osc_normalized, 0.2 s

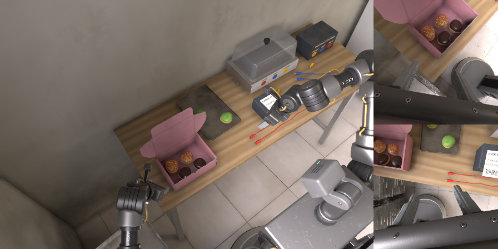R 454 -148 304, 34 12 -93, 35 -94 0, 69. L 512 348 202, 26 -46 -85, -87 -50 0, 68. Base. Camera 28 462 1362, 47 -27 -84, -56 -82 -6

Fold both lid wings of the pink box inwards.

[0.215, 0.152, -0.040, -0.016, 0.016, 0.221, -0.26, 0.165, -0.029, 0.065, 0.068, 0.036, -0.055, -0.23, 0.000, 0.000, 0.000]
